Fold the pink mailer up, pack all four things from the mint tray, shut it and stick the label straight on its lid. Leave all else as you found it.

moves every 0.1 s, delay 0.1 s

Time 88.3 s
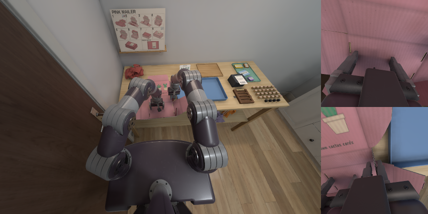C559 R524698388500600500599500513016e532593339 L489708367499600505600500508093e475594326

R500499499500500500497
hold
R500500500500500500497
R500500500
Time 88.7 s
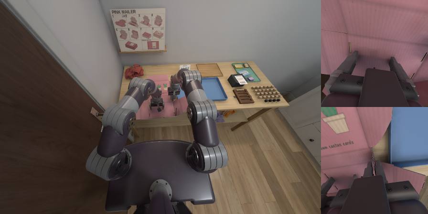C559 R524698388500600500599500513010e532593339 L489708367499600505600500508093e475594326

R500499500500500500497
hold
hold
hold
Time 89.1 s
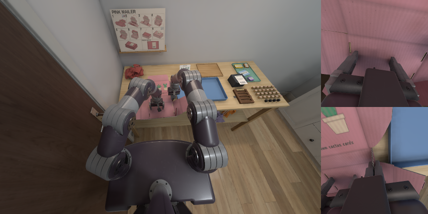C559 R524698388500600500599500513007e532593339 L489708367499600505600500508093e475594326

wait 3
R501499493501500500500 L501507499
R502500487503500500500
R502501483503500501500
R502502482502500501500
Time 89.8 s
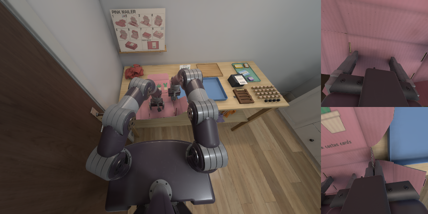C559 R525698385500600504599500513008e532589337 L489708367499600505600500508093e475594326

R502504483502500500500
R502506483502499500500
R502508484
R502509485501500500500
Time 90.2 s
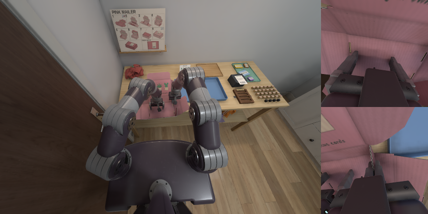C559 R526700379499600508599500513008e532586335 L489708368499600505600500508093e475594326

R501511486502502500500
R500512487501504501500
R498511490500506501500
R496511493499508501500
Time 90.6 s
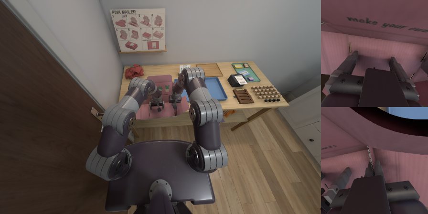C559 R525704374499599511600500508008e532586335 L489708368499600505600500508093e475594327

R495511495499510501500
R495511497499511502500
R496508499499507501500
L501508499
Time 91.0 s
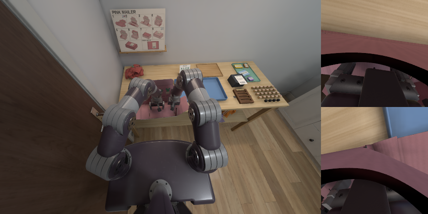C559 R524707372499599511600501494008e530588335 L489708368499600506600500508093e476594327

hold
hold
R500505501
R500506501
R500507501
